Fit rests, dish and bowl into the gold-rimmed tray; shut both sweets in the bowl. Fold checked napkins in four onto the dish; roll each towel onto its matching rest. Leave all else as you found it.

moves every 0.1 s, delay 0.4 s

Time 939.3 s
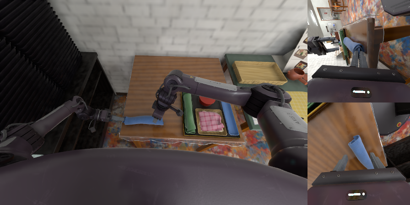C560 R507664319485599501461495408070e587583295 L456679320593538496464591519004e398600268 E503560

R495499499500488495500e479486509
R497500499501492497500e484490506
R500500499500496498500
hold
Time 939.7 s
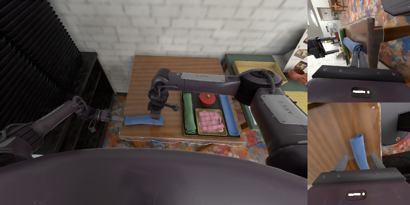C560 R504664319495600500484500401070e577574302 L456679320593537496464591519004e398600268 E503560

R501499499500500500500
hold
hold
R500506499
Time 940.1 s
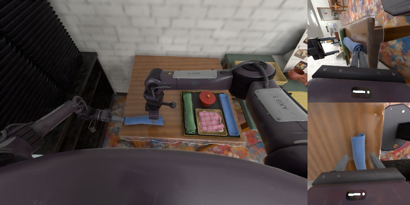C560 R503664319500600500495500400070e571569305 L456679320593537496464591519004e398600268 E503560

R500514499
R501521499
R501525500
R501527500
R500525500
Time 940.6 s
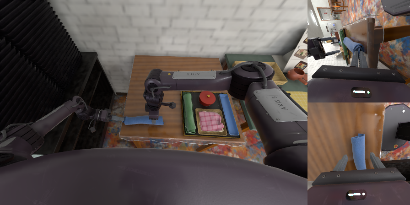C560 R502666319500600500495500400070e570570305 L456679320593538496464591519004e398600268 E503560

R501520500
R501514500
R500507499
hold
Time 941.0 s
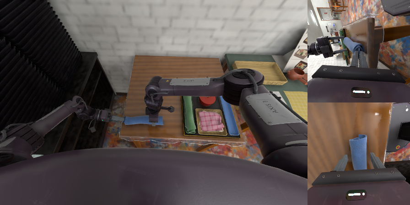C560 R502677319500600500495500400070e568575304 L456679320593538496464591519004e398600268 E503560

hold
hold
R501499499500500500497
hold
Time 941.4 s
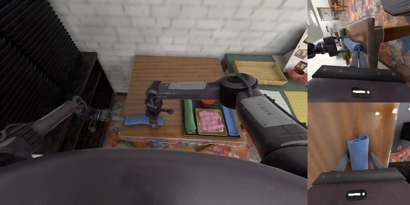C560 R502682320500600500495500400070e566579303 L456679320593538496464591519004e398600268 E503560

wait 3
R501499499501500500497
hold
R501499499500500500497
hold
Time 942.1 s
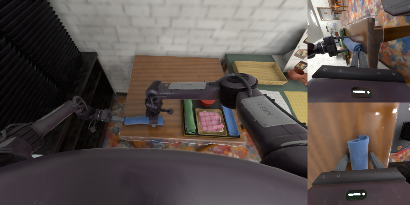C560 R502682320500600500495500400067e566579303 L456679320593538496464591519004e398600268 E503560

R501500499500500501497
R501500499
R501499499500500500497
R500499499
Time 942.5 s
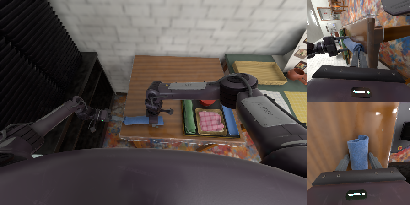C560 R502682320500600501495501400061e566579303 L456679320593537496464591519004e398600268 E503560

R500499499500500500497
hold
R501499499500500500497
hold
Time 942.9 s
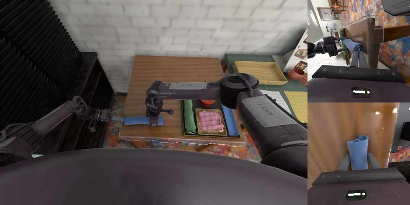C560 R502682320500600501495501400055e566579302 L456679320593538496464591519004e398600268 E503560

R501500500500500500497
hold
R501499499500500500497
hold
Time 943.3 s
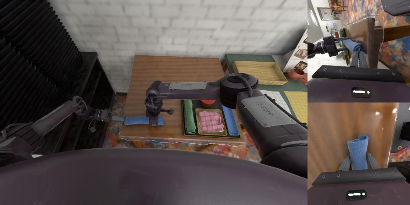C560 R502682320500600500495500400049e566579303 L456679320593537496464591519004e398600268 E503560

R501499499501500500497
hold
R500500499500500500497
hold
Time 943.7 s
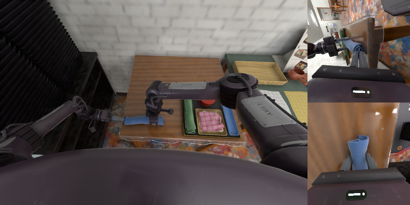C560 R502682320500600500495500400043e566579303 L456679320593537496464591519004e398600268 E503560

R501499499500500500497
hold
R501499499500500501497
hold
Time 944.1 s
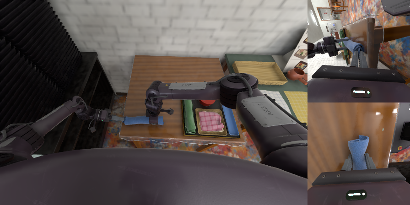C560 R502682320500600501495501400037e566579303 L456679320593538496464591519004e398600268 E503560

R501500499500500500497
hold
R500499499500500500497
hold
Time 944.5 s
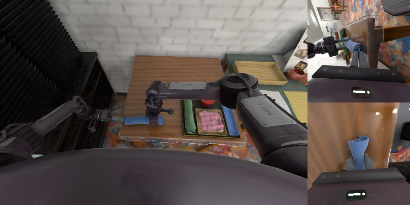C560 R502682320500600501495501400031e567579302 L456679320593537496464591519004e398600268 E503560

hold
hold
hold
hold
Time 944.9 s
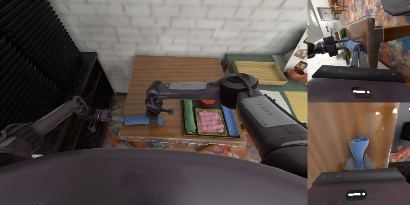C560 R502682320500600500495500400026e566579302 L456679320593537496464591519004e398600268 E503560

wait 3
R501500499500500500497
hold
hold
R501499499500500500497
hold
hold
R501499499501500500497
hold
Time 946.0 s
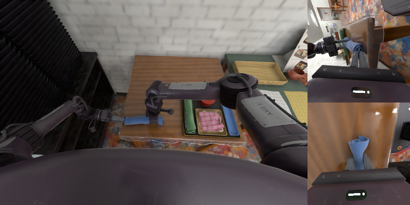C560 R502682320500600500495500400024e566579302 L456679320593537496464591519004e398600268 E503560

R501500499500500500500
hold
hold
hold
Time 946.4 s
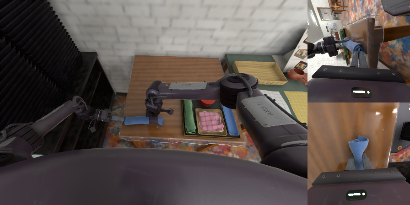C560 R502682320500600501495501400022e566579302 L456679320593537496464591519004e398600268 E503560

hold
hold
L501499499500500500510
L501499499500500500506
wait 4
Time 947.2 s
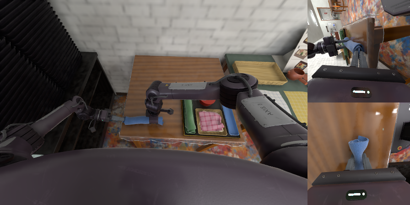C560 R502682320500600501495501400022e566579303 L456679320593537496464591519004e398600268 E503560

hold
hold
hold
hold
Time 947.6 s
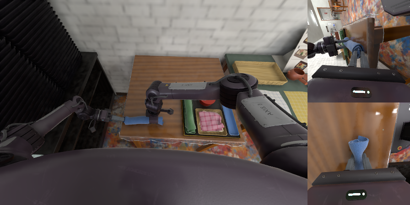C560 R502682320500600501495501400022e566579303 L456679320593537496464591519010e398600268 E503560

hold
hold
L502498498
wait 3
L498498499e498495505
L495496500e496493505
L492494500e496493505
L490494499e496493504
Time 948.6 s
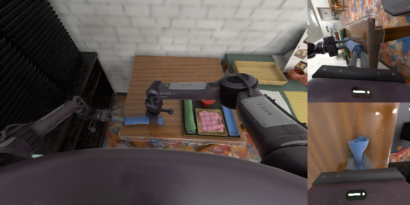C560 R502682320500600501495501400022e566579303 L456679320593537496464591519010e398600268 E503560

L491494499
L495496499
L498498498
hold
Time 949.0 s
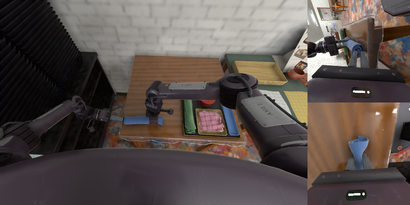C560 R502682320500600501495501400022e566579302 L453678320593537496464591519010e395597268 E503560

hold
hold
L502497498503501502540
L503494499507503505540
